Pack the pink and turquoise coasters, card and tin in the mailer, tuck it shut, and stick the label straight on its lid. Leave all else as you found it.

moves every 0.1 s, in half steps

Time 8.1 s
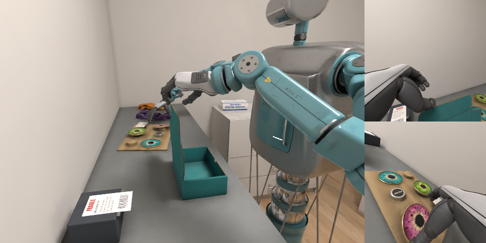C519 R467599542500596473406491468096t515480619i521614619m504614621e556529565 L495533396464567565593534516031t515476624i521430625m504430625e576545319

R501542504
R501536502
R501520502
hold
R500500500
hold
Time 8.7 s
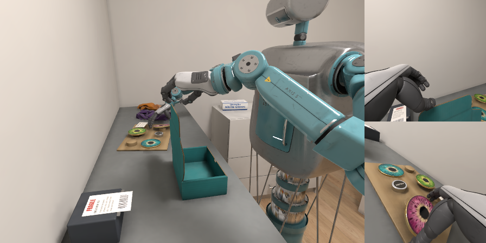C519 R468606542500597474405492468096t515480619i521614619m504614621e555533564 L495533396464567565593535516031t515476624i521430625m504430625e576545319

Rt500504502i500498501m500496502
Rt500509504i500493504m500491504
Rt500512505i500490506m500487504
Rt500511504i500490505m500488502
Rt500509502i500489502m500494500
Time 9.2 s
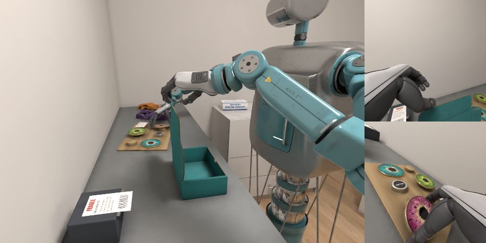C519 R468606542501597474405492468096t516488623i521604625m504601625e555533564 L495533396464567565593535516031t515476624i521430625m504430625e576545319

Rt500499500i500499500m500501500
Rt500506502m500499501
Rt499514503i500497501m500496501
Rt500519504i500491503m500493501
hold
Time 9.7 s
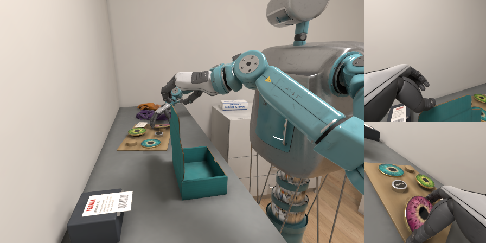C519 R468606543501597474405492468096t516490624i521604625m504601626e555533564 L495533396464567565593535516031t515476624i521430625m504430625e576545319

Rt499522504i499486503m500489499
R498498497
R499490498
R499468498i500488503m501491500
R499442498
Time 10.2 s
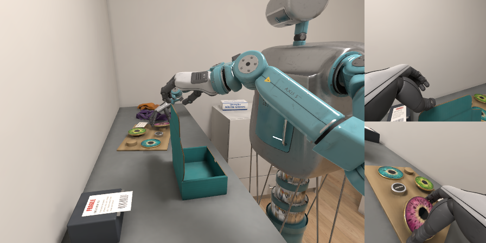C519 R467601542501597474405492468096t515490624i521603625m503600625e555531565 L494533396464567565593534516031t515476624i521430625m504430625e576545319

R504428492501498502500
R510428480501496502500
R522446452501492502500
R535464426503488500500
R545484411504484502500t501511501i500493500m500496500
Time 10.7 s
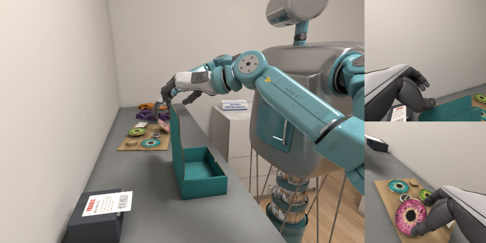C519 R473587530501597477408492462066t515510627i521590628m504591625e560520567 L495533396464567565593535516031t515476624i521430625m504430625e576545319

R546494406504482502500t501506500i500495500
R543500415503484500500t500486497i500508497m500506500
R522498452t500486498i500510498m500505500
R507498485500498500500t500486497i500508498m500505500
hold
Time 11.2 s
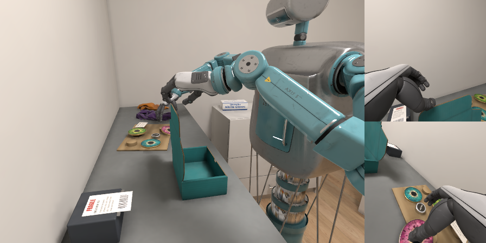C519 R480586517502598479412492454082t515499625i521596626m504596625e561517568 L495533396464567565593534516031t515476624i521430625m504430625e576545319

Rt500497499
R500502500501498502500t500496500i500503500m500504500
R501508504509486509500t500491499i500508499m500509500
R503514510514474517500t500487496i500513496m500514497
R503516515517468520500t500487494i500512494m500514495
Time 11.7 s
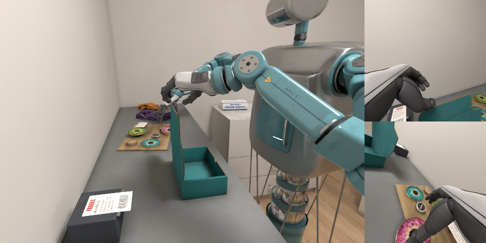C519 R480588518496599486419488442096t515486622i521607623m504608624e561517568 L495533396464567565593535516031t515476624i521430625m504430625e576545319

R502518516519466520500t500491495m500509496
R502518516519466520500
R503518515519468520500t501499500
R503518515519468520500i500501500
R503518515519466520500
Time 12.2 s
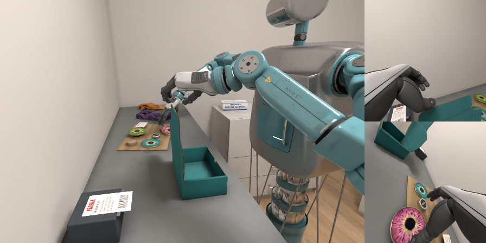C519 R480593523480598500443488419096t516480620i521613619m504614621e561518568 L495533396464567565593535516031t515476624i521430625m504430625e576545319

R502518516518466522500t500500499
R503518515517468520500t499500499
R503512510512480514500
hold
hold
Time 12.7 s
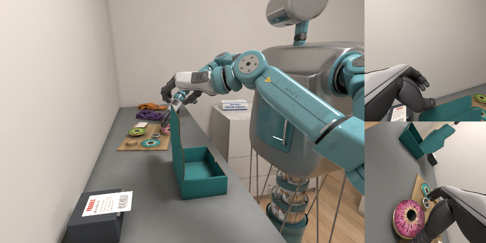C519 R480596526468595505460491409096t516481619i521613620m504614621e562518568 L495533396464567565593535516031t515476624i521430625m504430625e576545319

hold
R500526497
R499552496503500500500
R499556498
R500542500501500502500
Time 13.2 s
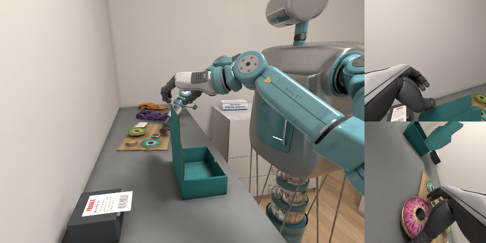C519 R480605525468594506460492409096t516481619i521613620m504614621e560523567 L494533396464567565593534516031t515476624i521430625m504430625e576545319

R500524500
R500510500
hold
hold
Rt500502501i500498501m500497501
Rt500507504i500493504m500492504
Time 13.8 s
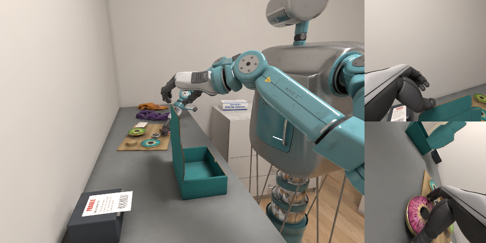C519 R480607525467594506460492409096t516481619i521612620m504612621e559525567 L495533396464567565593535516031t515476624i521430625m504430625e576545319

Rt500510505i500490505m500489504
Rt500510504i500489504m500489503
Rt500509502i500490502m500490501
Rt500498499i500503499
Rt499500500i500495502m500499500
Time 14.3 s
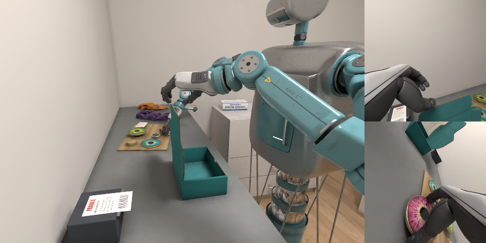C519 R480607525467594506460492409096t516488622i521604624m504600625e559525567 L495533396464567565593535516031t515476624i521430625m504430625e576545319

Rt500508502i500490503m500498501
Rt500518504i500485503m500497501
Rt500518503m500495500
Rt500522504i500482501m500489499
Rt500521504m500489500
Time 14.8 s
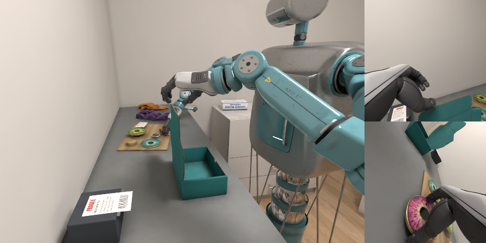C519 R480607525467594505460491409095t515490623i521601625m504600625e559525567 L495533396464567565593535516031t515476624i521430625m504430625e576545319

Rt500520504
R501498502
R501492502
R500488500
R499486498
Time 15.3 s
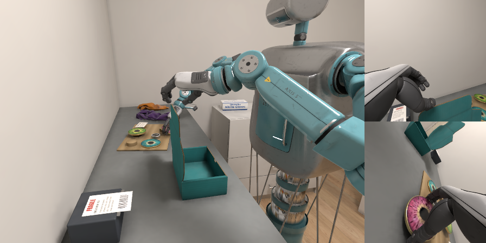C519 R480605525467594506460492409096t515488623i522600624m504599625e559524567 L495533396464567565593535516031t515476624i521430625m504430625e576545319

R500488500
R500486500
R500468500
R500448497
R503434490
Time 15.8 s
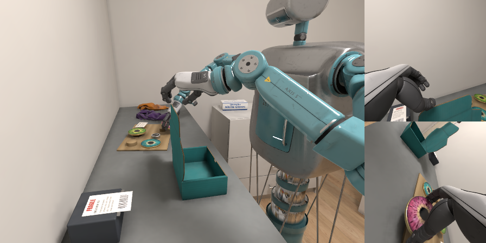C519 R480597525467594506460492409096t515488623i522600624m504599625e561519568 L495533396464567565593535516031t515476624i521430625m504430625e576545319

R507432475499500498500
R517446448499500496500
R528466421500500493500
R532484406499500491500
R535492401497500490500
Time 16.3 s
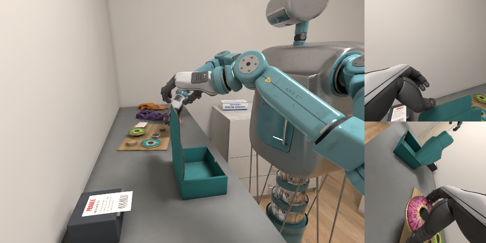C519 R487587507472596505460494409096t515488623i522600624m504599625e562516568 L495533396464567565593534516031t515476624i521430625m504430625e576545319

R534496400496500491500
R534496400497502492500
R532494401497502492500
R531494399497500492500i499484502m501491500
R531496399499500491500
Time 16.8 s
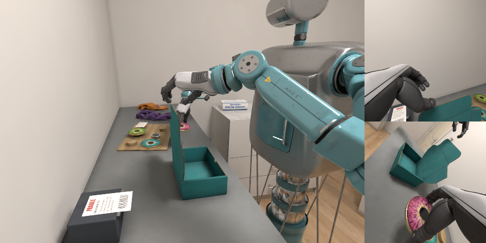C519 R496586480480598503459495409096t515488623i521600624m504599625e553534563 L495533396464567565593535516031t515476624i521430625m504430625e576545319

R529498399499500491500e442584443
R526498398497500492500e440576430
R525498397497500492500e440572420
R522500396499500491500e441566410
R519502396499500491500
